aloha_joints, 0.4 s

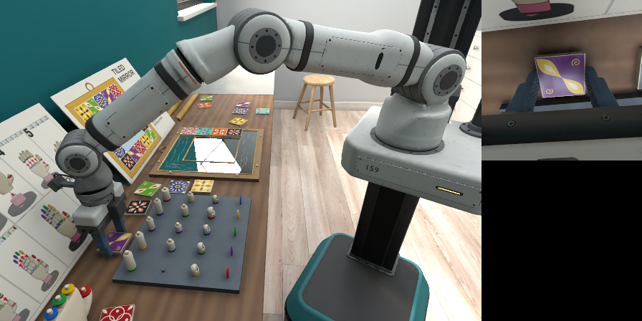R joints 40 71 51 0 58 23, 617 -460 19, 0 0 -100, -89 -46 0, 55. Torso joints 505. Base. Camera 822 43 502, -69 -50 -53, -57 82 -3
[0.690, 1.240, 0.898, 0.000, 1.009, 0.400, 0.50, 0.505, 0.000, 0.000, 0.000]

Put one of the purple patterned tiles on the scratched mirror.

[0.767, 1.114, 1.052, 0.000, 0.978, 0.096, 0.43, 0.505, 0.000, 0.000, 0.000]
